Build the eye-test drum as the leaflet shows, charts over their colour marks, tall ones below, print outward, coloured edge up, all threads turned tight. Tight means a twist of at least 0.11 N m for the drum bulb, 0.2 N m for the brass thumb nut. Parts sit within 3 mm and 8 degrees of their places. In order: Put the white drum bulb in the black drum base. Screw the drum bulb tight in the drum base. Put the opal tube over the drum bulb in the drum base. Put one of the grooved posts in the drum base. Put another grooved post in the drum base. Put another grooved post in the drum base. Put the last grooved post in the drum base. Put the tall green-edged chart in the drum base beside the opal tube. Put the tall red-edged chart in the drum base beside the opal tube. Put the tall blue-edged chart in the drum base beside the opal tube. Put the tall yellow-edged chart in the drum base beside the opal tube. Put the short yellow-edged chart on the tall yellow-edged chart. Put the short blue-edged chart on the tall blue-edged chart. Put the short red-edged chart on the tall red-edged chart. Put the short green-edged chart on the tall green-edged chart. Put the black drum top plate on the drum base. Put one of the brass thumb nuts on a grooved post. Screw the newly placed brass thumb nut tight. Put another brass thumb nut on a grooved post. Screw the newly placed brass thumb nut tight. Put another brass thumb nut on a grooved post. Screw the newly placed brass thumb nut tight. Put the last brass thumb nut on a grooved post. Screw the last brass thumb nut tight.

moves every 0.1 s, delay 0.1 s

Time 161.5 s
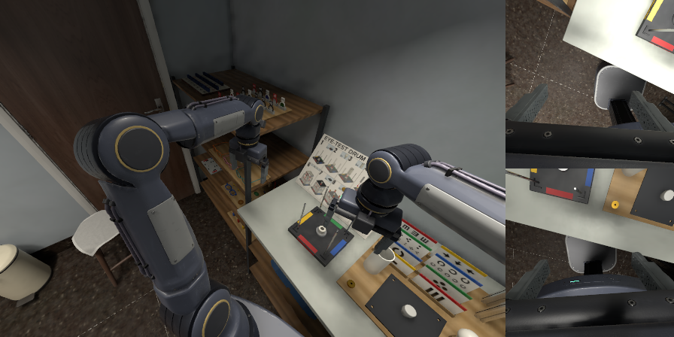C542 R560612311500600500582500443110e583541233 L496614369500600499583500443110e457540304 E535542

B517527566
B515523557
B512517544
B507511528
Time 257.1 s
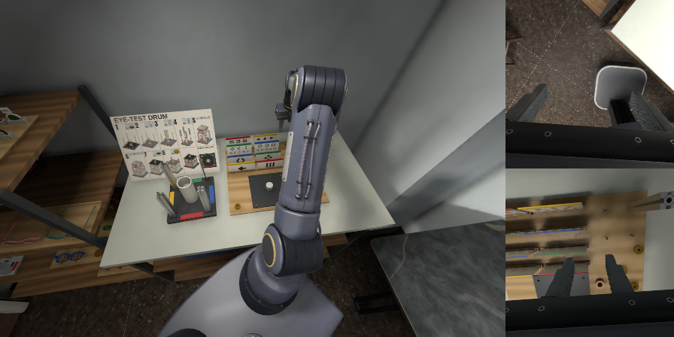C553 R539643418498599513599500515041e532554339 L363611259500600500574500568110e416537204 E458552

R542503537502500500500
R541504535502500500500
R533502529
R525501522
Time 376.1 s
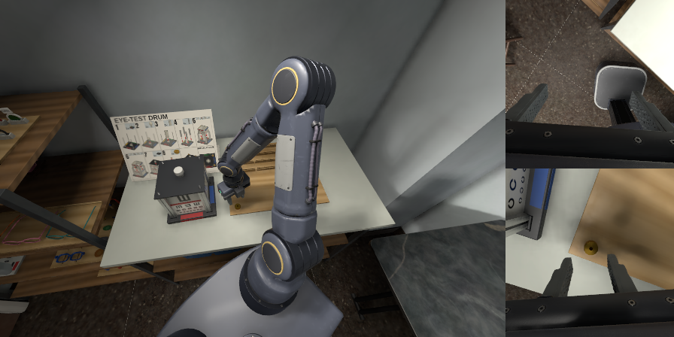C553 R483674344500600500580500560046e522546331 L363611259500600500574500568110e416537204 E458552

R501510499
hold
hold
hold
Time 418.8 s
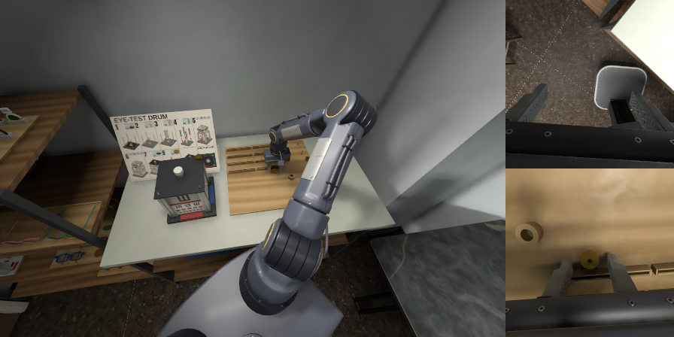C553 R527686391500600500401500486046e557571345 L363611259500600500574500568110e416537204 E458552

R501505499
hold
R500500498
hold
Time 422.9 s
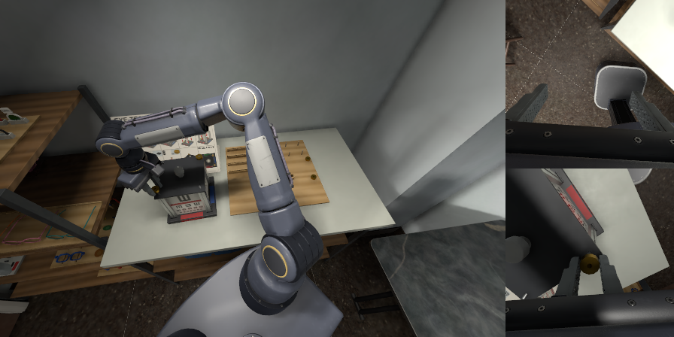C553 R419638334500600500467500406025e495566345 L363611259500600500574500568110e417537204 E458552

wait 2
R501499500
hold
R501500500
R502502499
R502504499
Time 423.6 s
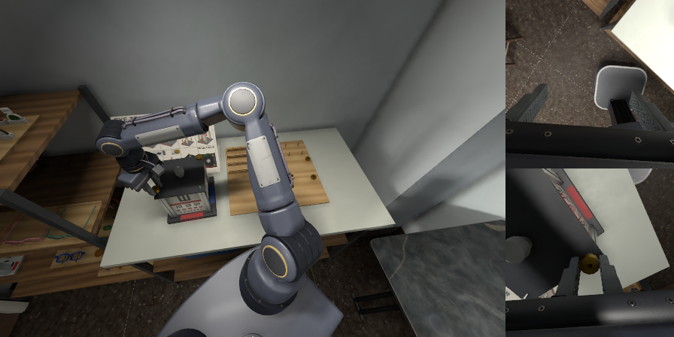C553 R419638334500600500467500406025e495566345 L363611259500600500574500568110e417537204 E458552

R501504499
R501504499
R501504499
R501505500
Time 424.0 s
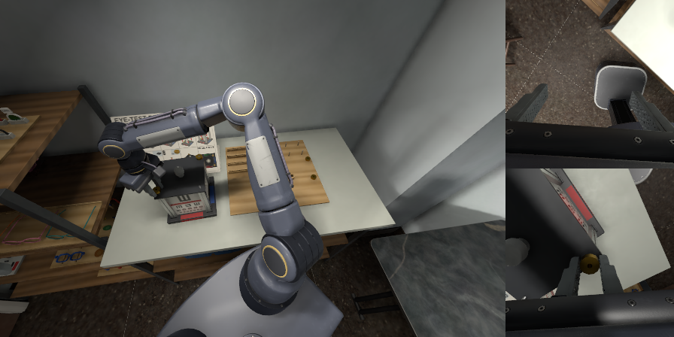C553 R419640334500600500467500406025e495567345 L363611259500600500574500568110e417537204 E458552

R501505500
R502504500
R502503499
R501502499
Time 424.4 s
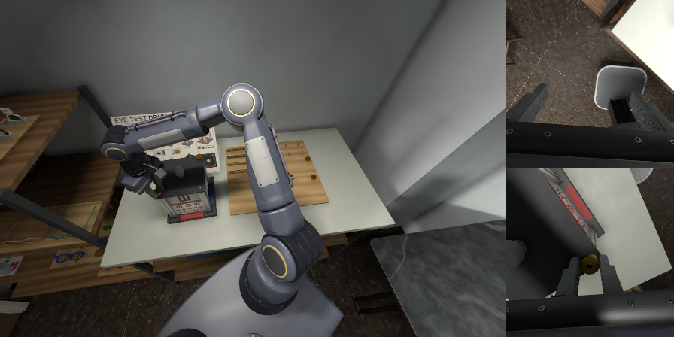C553 R419642334500600500467500406025e495567346 L363611259500600500574500568110e417537204 E458552

R501501500
hold
hold
R502500500500513500500
R502501500500529500500
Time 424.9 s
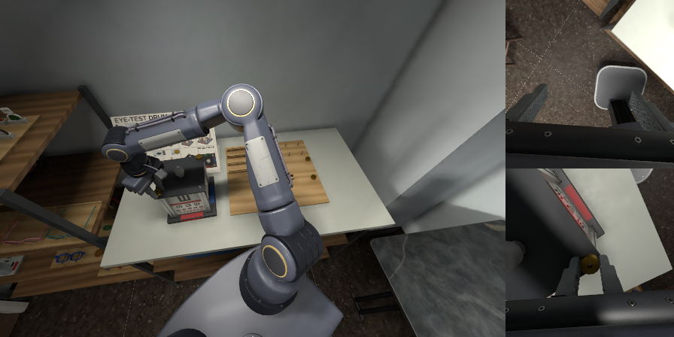C553 R419643334500600500467500406025e495568346 L363611259500600500574500568110e417537204 E458552

R502501500500545500500
R502501500500554500500
R502501500500559500500e498491491
R502501500500560500500
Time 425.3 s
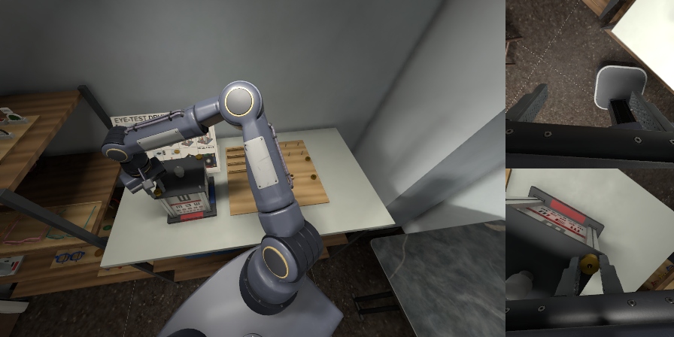C553 R419643334500600500422500438025e494564343 L363611259500600500574500568110e417537204 E458552

R502501500500560500500
R502501500500561500500
R502501500500560500500
R502501500500560500500
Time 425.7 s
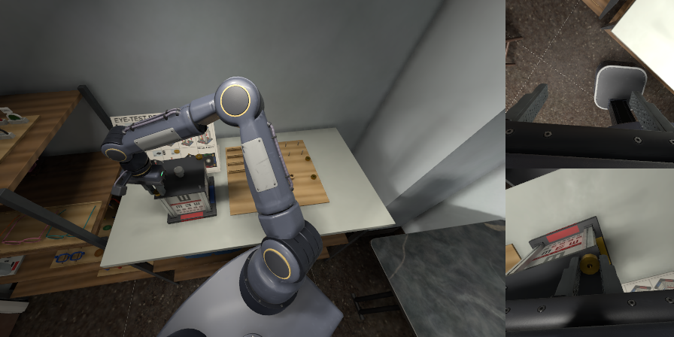C553 R419643334500600500402500518025e494559338 L363611259500600500574500568110e417537204 E458552

R502501500500560500500
R502501500500560500500
R502501499500561500500e496493489
R502501499500561500500
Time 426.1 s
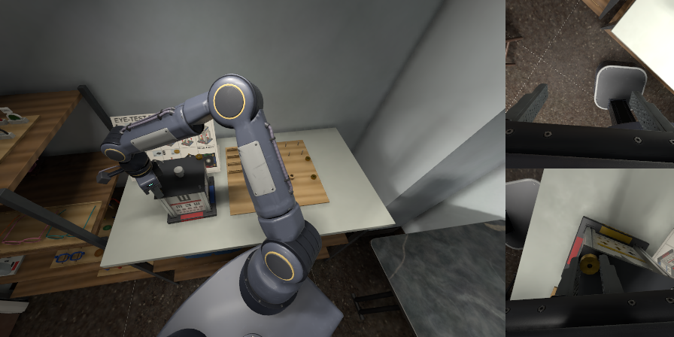C553 R419643334500600500448500585025e492555333 L363611259500600500574500568110e417537204 E458552

R502501499499560500500
R502501499500561500500
R502501499500560500500
R501501499500559500500
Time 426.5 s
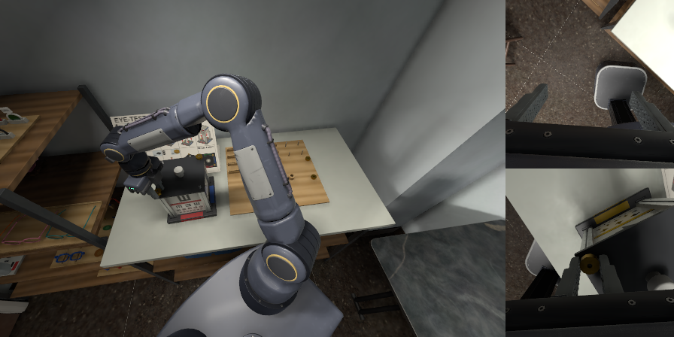C553 R419643334500600500531500595025e491551327 L363611259500600500574500568110e417537204 E458552

R501501500500559500500
R501501500500560500500
R501501500500560500500
R501501500500557501500
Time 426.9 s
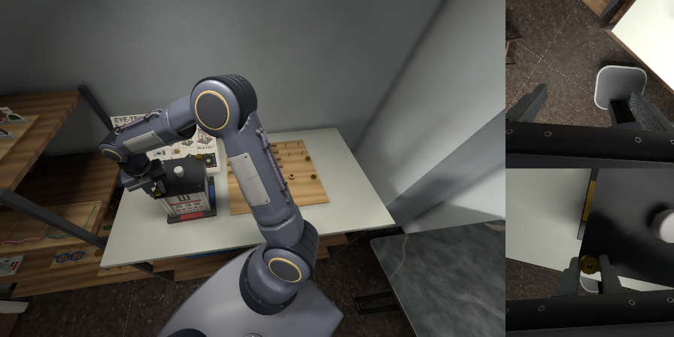C553 R419643334500600500592500540025e488548321 L363611259500600500574500568110e417537204 E458552

R501501500500547501500
R501501500500532500510
R502501500500504500500
R502501500500478500500e503503510
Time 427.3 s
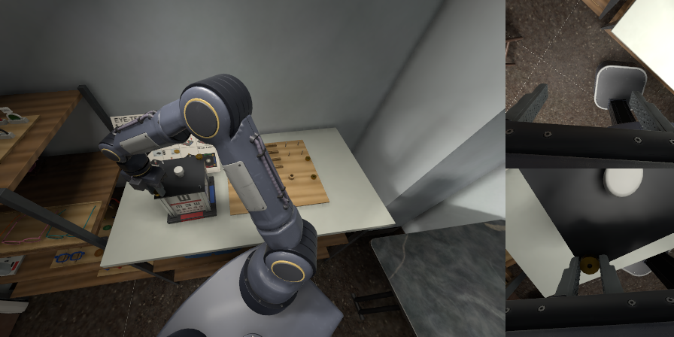C553 R419643334500600500597500476025e486547316 L363611259500600500574500568110e417537204 E458552

R501500500500456500500
R501499500500445500500
R501499499500438500500
R502499499500438500500
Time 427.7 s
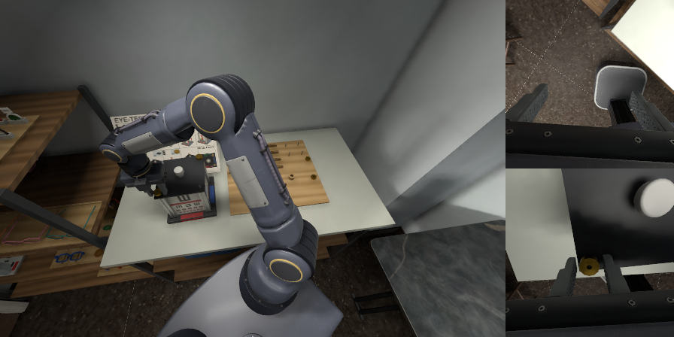C553 R419643334500600500597500526035e488548320 L363611259500600500574500568110e417537204 E458552

R502499500500438500500
R501499500500439500500
R501499500500438500500
R501499500500439500500
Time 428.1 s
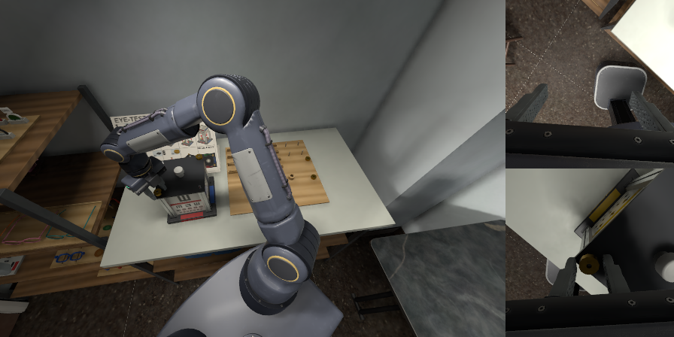C553 R419643334500600500541500591035e490551326 L363611259500600500574500568110e417537204 E458552

R501499500500439500500
R501500500500439500500e504512517
R501500500500438500500
R501500500500439500500
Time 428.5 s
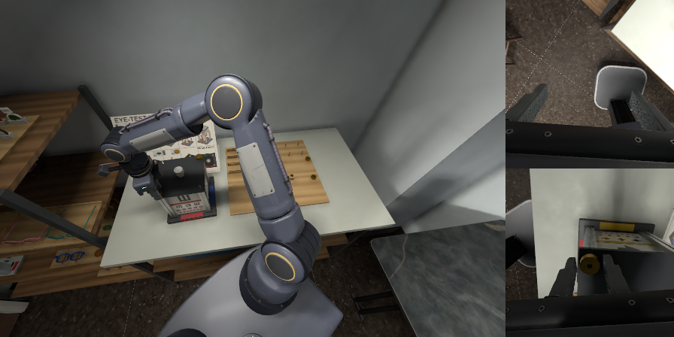C553 R419643334500600500456500590035e492555333 L363611259500600500574500568110e417537204 E458552

R501499499500439500500
R501499499500437500500
R501499499500438500500
R501499500500438501500
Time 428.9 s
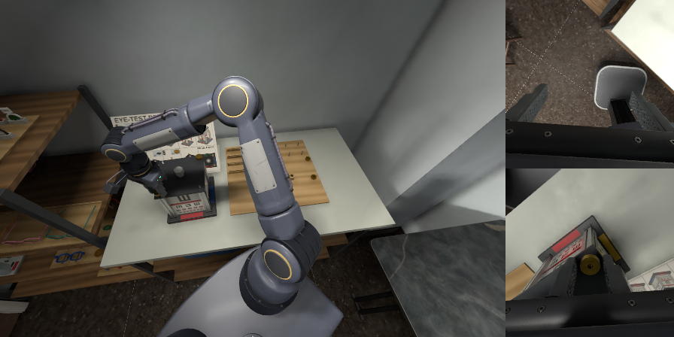C553 R419643334501600500403501524035e493559338 L363611259500600500574500568110e417537204 E458552

R501500500500438501500e503514514
R501500499501438500500
R501499499501439500500
R501499499500440500479
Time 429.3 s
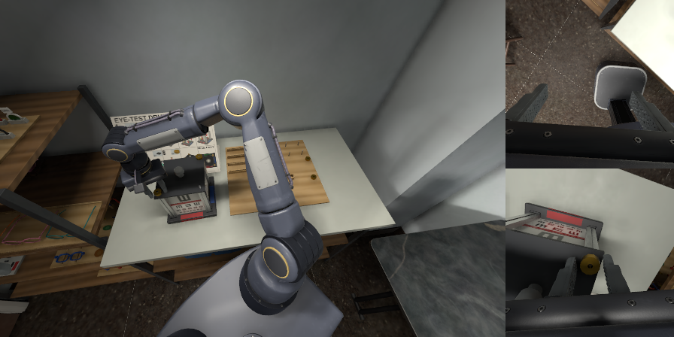C553 R419643334500600500419500441035e494564343 L363611259500600500574500568110e417537204 E458552

R502499500500453500500e502513510
R502500500500465500500
R501500500500481500500
hold
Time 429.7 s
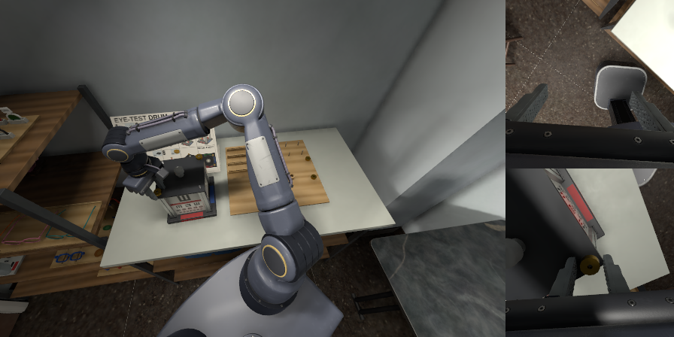C553 R419643334500600500476500403035e495568347 L363611259501600500574500568110e417537204 E458552

R501499500
hold
hold
hold
R501499500500515500500
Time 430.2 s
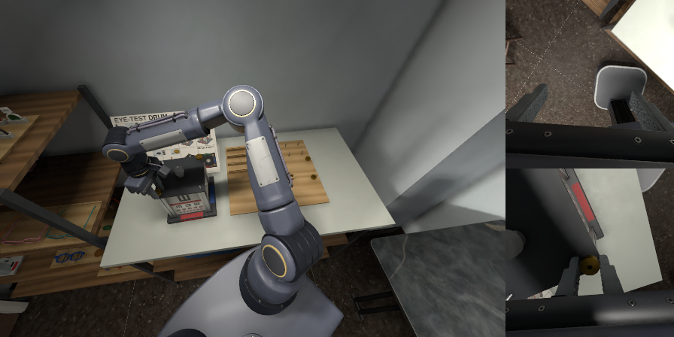C553 R419643334500600500482500402025e495569347 L363611259500600500574500568110e417537204 E458552

R501499500500531500500
R501499500500546500500
R501499500500555500500
R501499500500560500500
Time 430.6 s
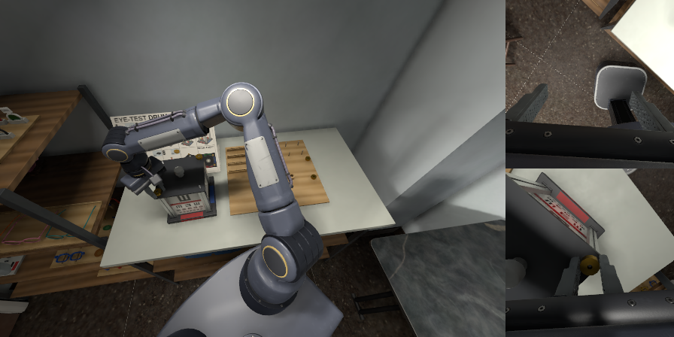C553 R419643334500600500439500421025e495566345 L363611259500600500574500568110e417537204 E458552

R501499500500562500500e498489490
R501499500500563500500
R501499500501563500500
R502499501501563500500
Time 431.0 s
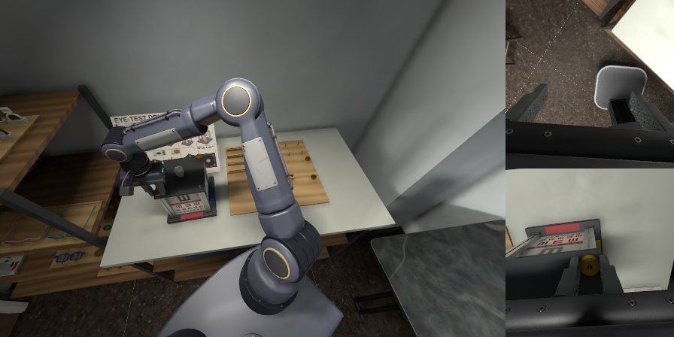C553 R419643334500600500400500496025e494561341 L363611259500600500574500568110e417537204 E458552

R502499501500562500500
R502499500500562500500
R502499500500563500500e496491488
R502499500500561500500
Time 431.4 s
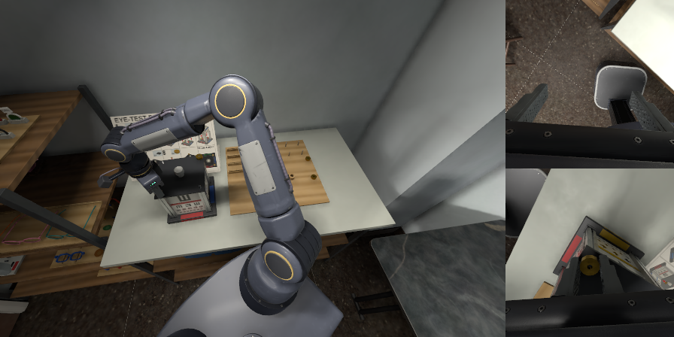C553 R419643334500600500433500574025e493556335 L363611259500600500574500568110e417537204 E458552

R502499500500563500500
R502499500500562500500
R502499500500561500500
R502499500500562500500
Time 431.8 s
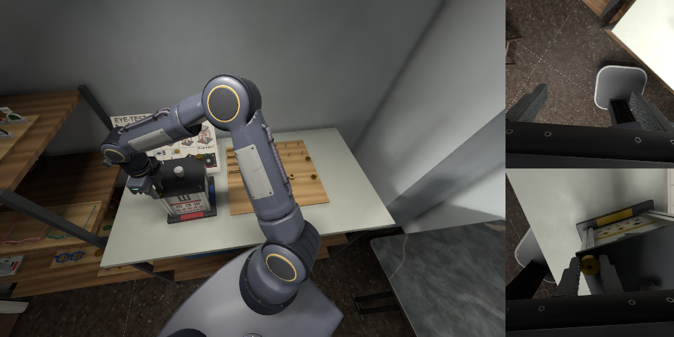C553 R419643334500600500514500599025e491552329 L363611259500600500574500568110e417537204 E458552

R502499500500563500500
R502499500500563500500e494494487
R502499499500561500500
R502499499500561500500
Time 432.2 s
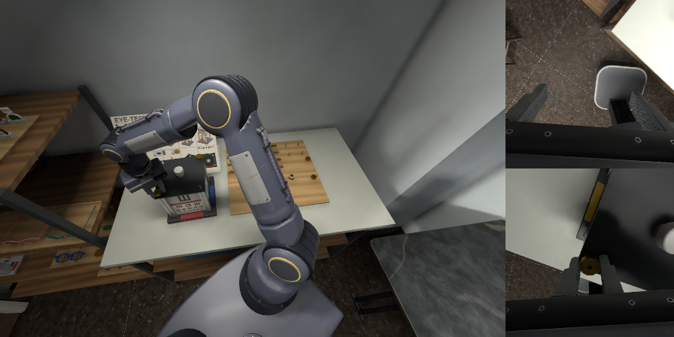C553 R419643334500600500585500552025e489549323 L363611259500600500574500568110e417537204 E458552

R502499499500561500500
R502499499500548500500
R502499499500532500510
R502499499500503500500
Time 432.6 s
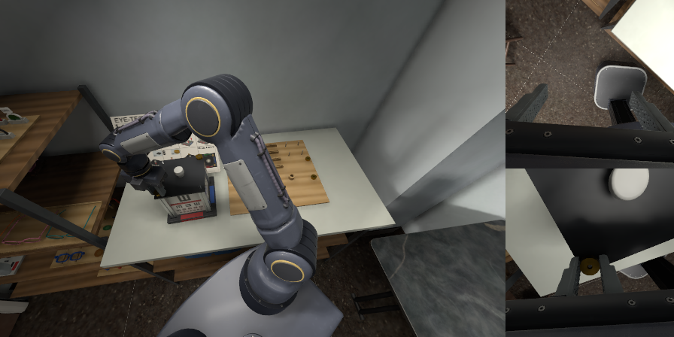C553 R419643334500600501598500479025e486547317 L363611259500600500574500568110e417537204 E458552

R502499499500477500500
R502499499500456500500
R502499499500444500500
R501500500500439500500
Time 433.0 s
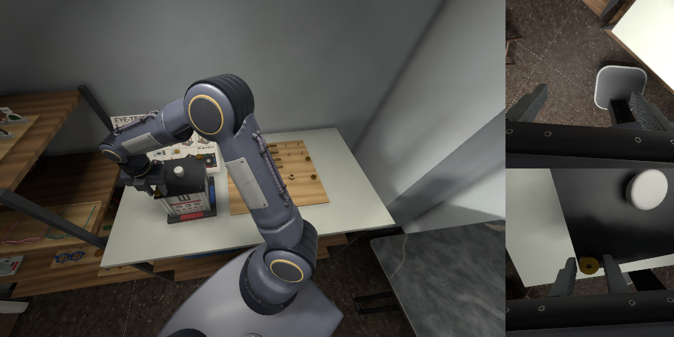C553 R419643334500600501599500515035e487547318 L363611259500600500574500568110e417537204 E458552

R501500500500437500500e506510520
R501499500500439500500
R501499500500438500500
R501499500500437500500
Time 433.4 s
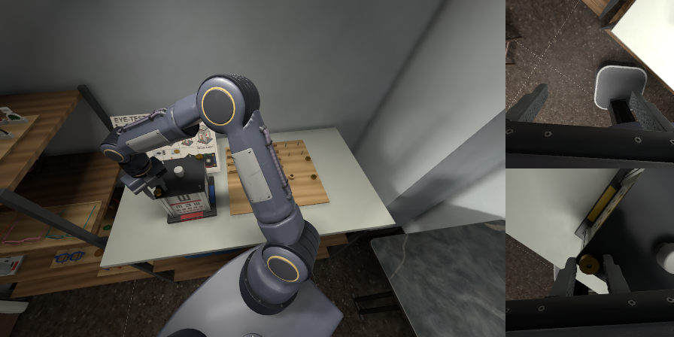C553 R419643334500600500551500586035e490550325 L363611259501600500574500568110e417537204 E458552

R501500500500439500500
R501499500500438500500
R501499499501439500500
R501499499501439500500
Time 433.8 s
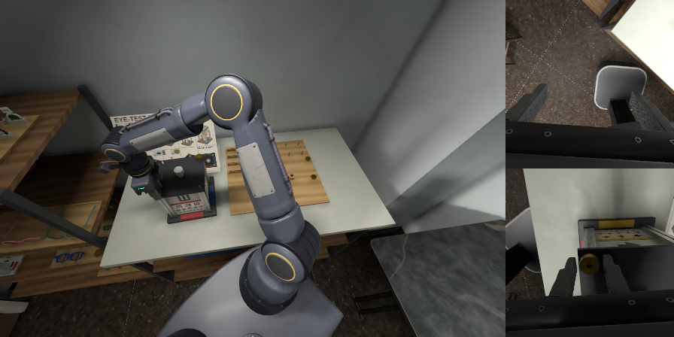C553 R419643334500600500466500594035e492554331 L363611259500600500574500568110e417537204 E458552

R501500500500439500500
R501500500500439500500
R501500500500437500500e503514516
R502499499500439500500
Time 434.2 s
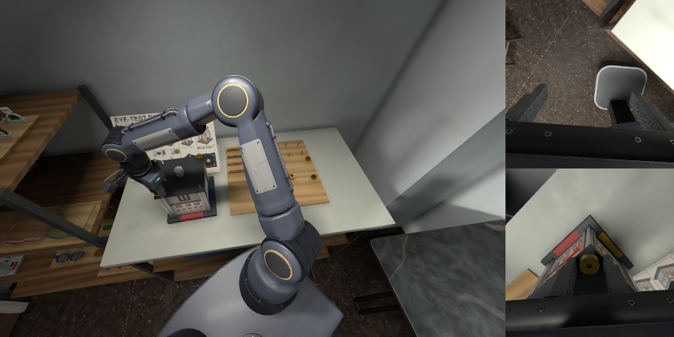C553 R419643334500600500406500534035e493558336 L363611259500600500574500568110e417537204 E458552

R501499500500439500500
R501499499501439500500
R501500499501437500500
R501500499500439500500e502515513
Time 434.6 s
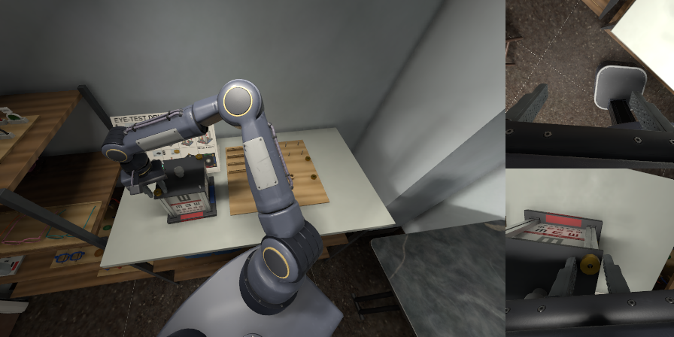C553 R419643334500600500413500450035e494563342 L363611259500600500574500568110e417537204 E458552

R501500500500441500479
R501499500500452500500
R502499500500465500500
R501499500500481500500
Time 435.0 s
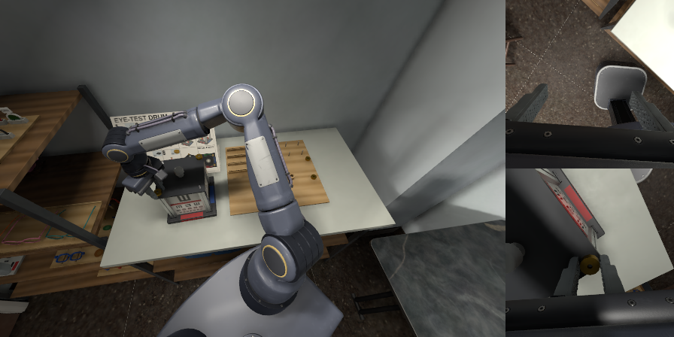C553 R419643334500600500471500404025e495568346 L363611259500600500574500568110e417537204 E458552

hold
hold
hold
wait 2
R501499500500514500500
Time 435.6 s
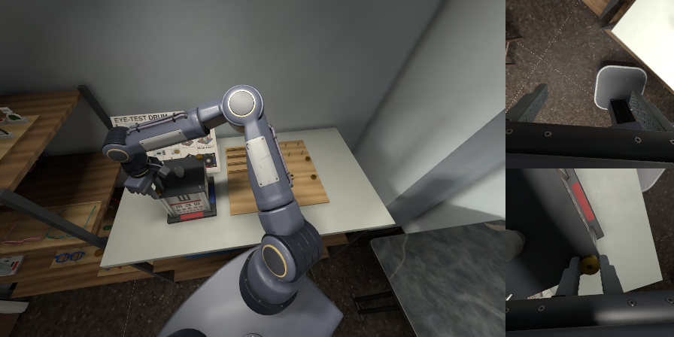C553 R419643334500600500482500402024e495569347 L363611259500600500574500568110e417537204 E458552

R501499500500530500500
R501500500500546500500
R501500500500556501500e499490492
R501500500500561500500
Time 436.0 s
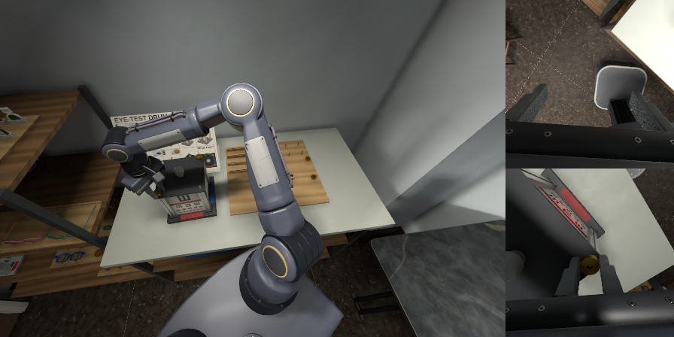C553 R419643334500600500447500415024e495566345 L363611259500600500574500568110e417537204 E458552

R501500500500562500500
R502500500500563500500
R502500500500562500500
R502499499500562500500e497490489
